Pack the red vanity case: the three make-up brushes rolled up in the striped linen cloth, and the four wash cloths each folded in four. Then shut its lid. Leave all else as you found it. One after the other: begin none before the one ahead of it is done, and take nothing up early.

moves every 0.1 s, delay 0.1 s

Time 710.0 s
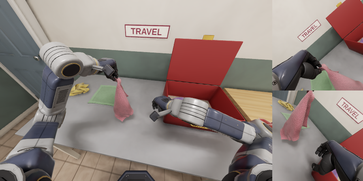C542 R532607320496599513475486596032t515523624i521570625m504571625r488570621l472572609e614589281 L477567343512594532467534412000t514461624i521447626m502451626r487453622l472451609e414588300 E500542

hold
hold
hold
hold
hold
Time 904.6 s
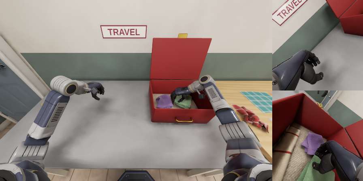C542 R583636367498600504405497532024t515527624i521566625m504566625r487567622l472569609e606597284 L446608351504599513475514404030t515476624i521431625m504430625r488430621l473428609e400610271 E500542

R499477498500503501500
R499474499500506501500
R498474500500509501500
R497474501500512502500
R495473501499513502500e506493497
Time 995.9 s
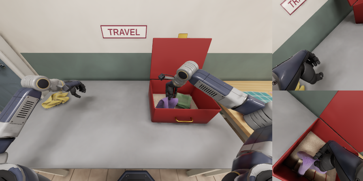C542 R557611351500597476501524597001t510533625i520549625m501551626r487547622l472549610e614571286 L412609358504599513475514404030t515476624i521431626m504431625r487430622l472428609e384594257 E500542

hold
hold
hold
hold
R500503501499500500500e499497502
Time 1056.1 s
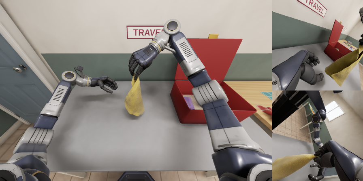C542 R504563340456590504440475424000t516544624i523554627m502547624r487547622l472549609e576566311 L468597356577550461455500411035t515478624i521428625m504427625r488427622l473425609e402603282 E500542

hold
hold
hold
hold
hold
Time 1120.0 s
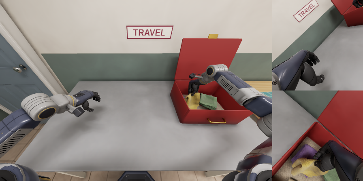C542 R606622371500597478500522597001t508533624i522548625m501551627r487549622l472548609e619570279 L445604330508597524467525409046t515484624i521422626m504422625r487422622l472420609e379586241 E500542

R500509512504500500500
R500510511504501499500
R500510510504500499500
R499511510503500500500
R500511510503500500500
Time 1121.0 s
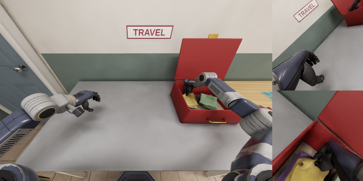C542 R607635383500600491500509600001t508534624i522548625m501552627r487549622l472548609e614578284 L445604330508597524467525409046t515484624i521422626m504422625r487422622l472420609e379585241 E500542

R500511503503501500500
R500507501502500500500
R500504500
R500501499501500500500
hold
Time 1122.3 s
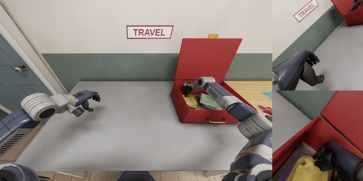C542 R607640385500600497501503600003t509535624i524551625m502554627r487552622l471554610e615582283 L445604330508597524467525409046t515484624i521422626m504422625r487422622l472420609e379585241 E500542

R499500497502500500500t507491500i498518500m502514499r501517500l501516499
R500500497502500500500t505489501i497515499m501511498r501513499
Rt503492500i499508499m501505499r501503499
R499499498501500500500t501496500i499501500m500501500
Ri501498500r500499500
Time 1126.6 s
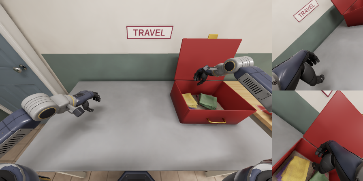C542 R610594372500599514501486599026t515526625i521568625m504567625r488568622l472569609e627565264 L445605330508597524467525409046t515484624i521422626m504422625r487422622l472420609e379586241 E500542

R505486488503500500500
R503490491
hold
hold
hold
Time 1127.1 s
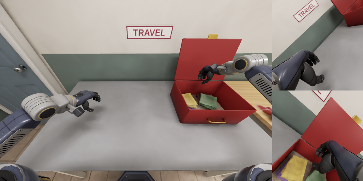C542 R611590368500599517501483599026t515526625i521568625m504567625r488568622l472569609e628564260 L445605330508597524467525409046t515484624i521422626m504422625r487422622l472420609e379586242 E500542

R500499499
hold
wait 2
B500496500
B500485500
B500470500
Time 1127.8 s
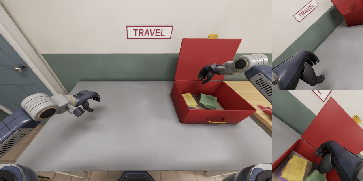C542 R612589368500599517501483599026t515526625i521568625m504567625r488568622l472569609e631564260 L446605330509597524467525409046t515484624i521422626m504422625r487422622l472420609e381586242 E500542

B500456500
B500449499
B500449499
B500455499
B500466500
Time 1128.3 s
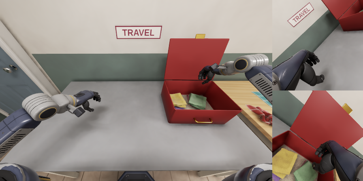C542 R611590368499599517501483599026t515526625i521568625m504567625r488568622l472569609e629564260 L445604330508597524467525409046t515484624i521422626m504422625r487422622l472420609e379586242 E500542

B500481500
hold
hold
hold
hold
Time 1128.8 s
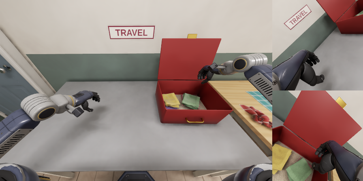C542 R611589368500599517500483599026t515526625i521568625m504567625r488568622l472569609e628564260 L445605330509597524467525409046t515484624i521422626m504422625r487422622l472420609e379586241 E500542

hold
hold
hold
hold
hold
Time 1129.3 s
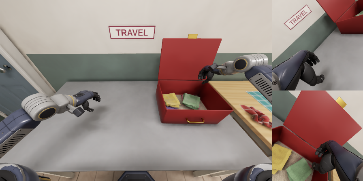C542 R611590368500599517501483599026t515526625i521568625m504567625r488568622l472569609e628564260 L445605330508597524467525409046t515484624i521422626m504422625r487422622l472420609e378586242 E500542

hold
R499494500502500500500t500492500i500507500m500508500r500507500l500508500
R498487500503500500500t500484500i500516500m500516500r500512500l501514500
R496481501504500500500t500482500i500517500m500517500r500513500l500518500
R494477503506500500500m500512500r500513500
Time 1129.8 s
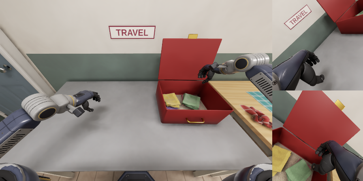C542 R611586369500598520501480598046t515516625i521578625m504578626r488576622l472580609e628563260 L445605330508597524467525409046t515484624i521422626m504422625r487422622l472420609e379586241 E500542

R494476504507500500500
R495476505506501500500e499492502
R495477506506501500500e498489504
R495477506506500500500
R494478506506500500500
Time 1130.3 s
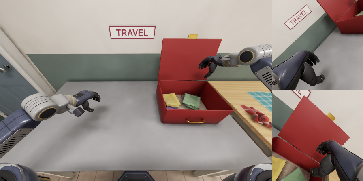C542 R608573373500595531501469595064t515507625i521586625m504586626r488587622l472589609e627559261 L445604330508597524467525409046t515484624i521422626m504422625r487422622l472420609e379585242 E500542

R495478507507500500500
R495480508507500500500
R496480508506500500500
R496480508506500500500
R495480509506500500500e497494507
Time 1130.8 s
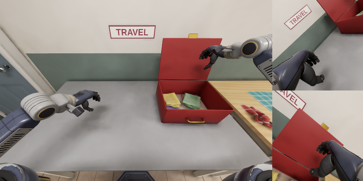C542 R605561378500591542501458591064t515507625i521586625m504586626r488587622l472589609e626557264 L445604330508597524467525409046t515484624i521422626m504422625r487422622l472420609e379585242 E500542

R495481510506501499500e496490508
R496481510505501499500
R495480511505500500500
R495478512505500500500e493499516
R495479513504500500500e491502520
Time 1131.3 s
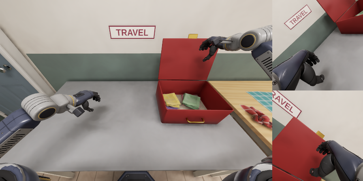C542 R603550385501586551502449586064t515507625i521586625m504586626r488587622l472589609e624554270 L445604330508597524467525409046t515484624i521422626m504422625r487422622l472420609e379586242 E500542

R495480515504500500500e490501520
R496480516505500500500e489501520
R496481516505500500500e488502521
R496483516505500500500
R496485517505500500500
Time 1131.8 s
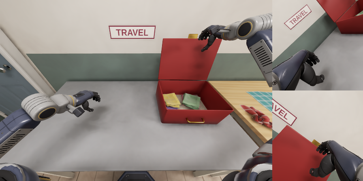C542 R600540394501582558502442582064t515507625i521586625m504586626r488587622l472589609e618555280 L445605330508597524467525409046t515484624i521422626m504422625r487422622l472420609e379586241 E500542

R497488517505500499500
R497491518504500499500
R498495519504500500500
R498498520
R499500523
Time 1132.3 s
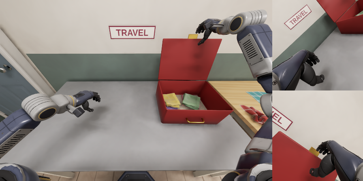C542 R599535405501577564501436577064t515507625i521586625m504586626r488587622l472589609e611554289 L445605330508597524467525409046t515484624i521422626m504422625r487422622l472420609e379586241 E500542

R498500525
R498502522501501500500
R499504517
R500510511
R500516507
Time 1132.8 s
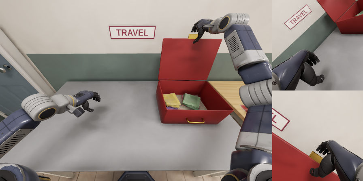C542 R599537418501577564502436577064t515507625i521586625m504586626r488587622l472589609e602553297 L445605330508597524467525409046t515484624i521422626m504422625r487422622l472420609e379586241 E500542

R501517503e501508501
R501514501e502506500
R500507499
hold
hold
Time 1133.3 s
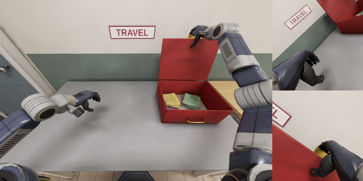C542 R599544420501577564502436577064t515507625i521586625m504586626r488587622l472589609e603556297 L445605330508597524467525409046t515484624i521422626m504422625r487422622l472420609e379586241 E500542

hold
R501498493500499500500t500505500m500495500r500496500l501495500
R501496487i500499500
R501495481500499500500m500495500r500495500l500496500
R501494477500498500500i500497501m500500499r500495500l500496500
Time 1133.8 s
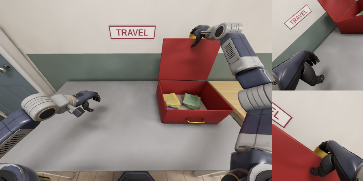C542 R599543415501577564501436577058t515511625i521586625m504582626r488583622l473584609e607557293 L445605330508597524467525409046t515484624i521422626m504422625r487422622l472420609e379586241 E500542

R500494475500498500500t501512499i499492500m500498499
R500495475501497500500t501523496i499486499m500495498e517503482
R500497475501497500500t502527494i499484498m500493499e516503483
R500498475500497500500t499492501i501500500m500501501r500502500l500502500
R500498476501497500500i501507501
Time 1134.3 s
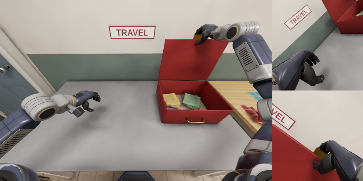C542 R599541402498576565497435576027t516533621i521573624m504576624r488579622l473581609e616560284 L445605330508597524467525409046t515484624i521422626m504422625r487422622l472420609e379586241 E500542

R500499476501497500500t498478503i501509501m500504501
R499499475501497500500t500491500i500503500
R499500475501497501500t500498500
R500500475502497501500e511509481
R500501476502496500500
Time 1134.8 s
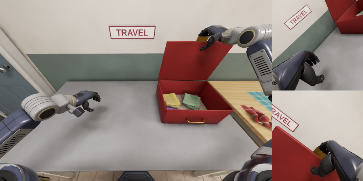C542 R598541389494574567493433574053t515513624i521581625m504580625r488581622l473583609e623565274 L445605330508597524467525409046t515484624i521422626m504422625r487422622l472420609e379586241 E500542

R500502476501496500500i500499500
R499502476501497500500
R499503476501497500500
R500505476501497500500
R500506476501497501500e506513480
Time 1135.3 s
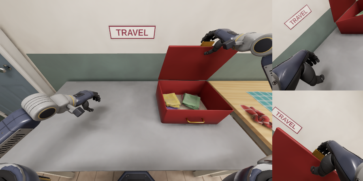C542 R598543376490572569489431571052t515513625i521580625m504580625r488581622l473583609e627572264 L445605330508597524467525409046t515484624i521422626m504422625r487422622l472420609e379586242 E500542

R500508477501497501500
R500508477501498500500
R499508477501498500500
R499509478501497500500
R500509478501497500500
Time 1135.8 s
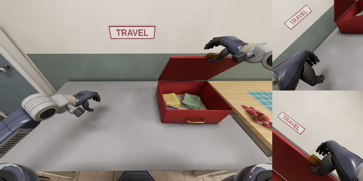C542 R598548364486570570486429569053t515513625i521580625m504580625r488581622l473583609e628580254 L445605330508597524467525409046t515484624i521422626m504422625r487422622l472420609e379586242 E500542

R500510478501497501500e500516481
R500511478501497501500
R500512479501497500500t500501499
R500513480501497500500t500502499
R500513481501497500500
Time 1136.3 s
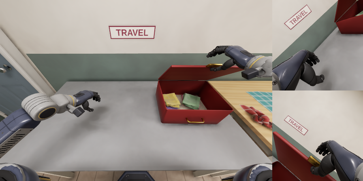C542 R598554353482569571483427566052t515513624i521580625m504580625r488581622l473583609e627591244 L445605330508597524467525409046t515484624i521422626m504422625r487422622l472420609e379586242 E500542

R499513481501497500500
R499514481500497500500
R500516481500498500500t500501500e492517484
R500516482501498501500e490518484
R500517484501497501500t500501501e489519486
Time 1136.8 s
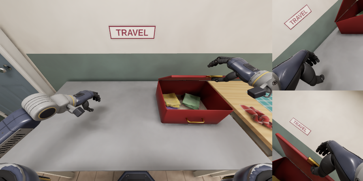C542 R598563343479567571480426564052t515513624i521580625m504580625r488581622l473583609e622602235 L445605330508597524467525409046t515484624i521422626m504422625r487422622l472420609e379586242 E500542

R500518485500497500500e488518488
R500518485500497500500e486519490
R499518486t500502500e483523495
R500519486500498500500e480526499
R500519487e477526502
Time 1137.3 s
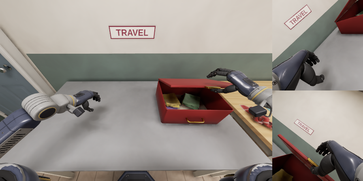C542 R598573335475566570478425563052t515513625i521580625m504580625r488581622l473583609e612614231 L445604330508597524467525409046t515484624i521422626m504422625r487422622l472420609e379586242 E500542

R499520488499498500500e475525503
R500521489e475523504
R500521491500499500500e475521505
R500521492500499500500e475519505
R500521492e475517506
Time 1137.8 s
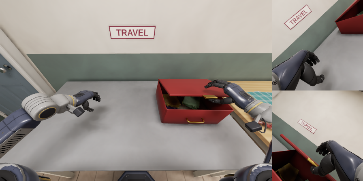C542 R597585330473566570476425562052t515514625i521580625m504580625r488581622l473583609e598628233 L445605330508597524467525409046t515484624i521422626m504422625r487422622l472420609e379586242 E500542

R500522493499498499500e475516507
R500521494e476513506
R500517495500499500500t499501499
R500511496
R501505498
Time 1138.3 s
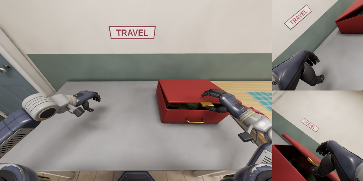C542 R597596328472567569475425562051t515514624i521580625m504580625r488581622l473583609e586634235 L445605330508597524467525409046t515484624i521422626m504422625r487422622l472420609e379586242 E500542

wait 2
R500499499t499501500
Rt499501501
R500501498
R500503498e496502503
R500505499e493504505
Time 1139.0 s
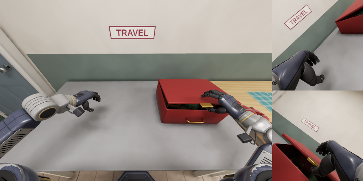C542 R597597327472567569475426562052t515513625i521580625m504580625r488581622l473583609e585635235 L445605330508597524467525409046t515484624i521422626m504422625r487422622l472420609e379586242 E500542

R500507499t500501500e492504504
R500507498e492503502
R500507498
R500507498499500500500
R500507498
